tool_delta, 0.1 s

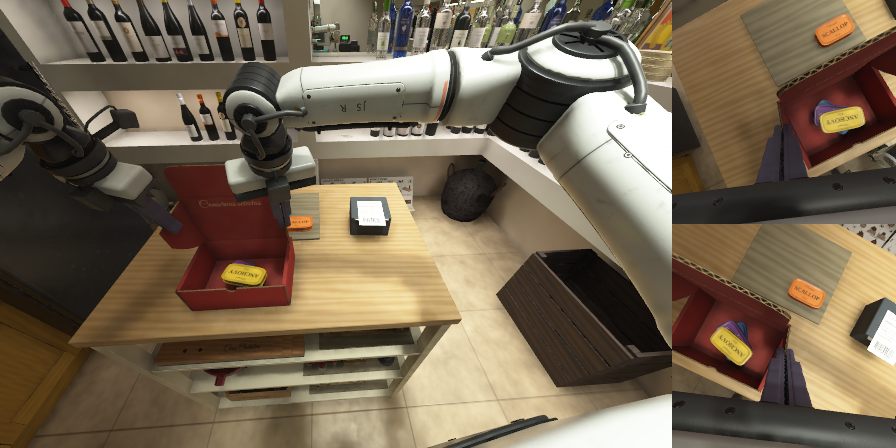R -112 314 361, -8 95 29, 93 -3 37, 2. L -345 318 348, 5 95 30, 96 3 -26, 2. Base. Head -14 42. Camera 503, 0 67 74, 100 0 0

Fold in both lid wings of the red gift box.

R500493500496501518498 L499507500504500483498
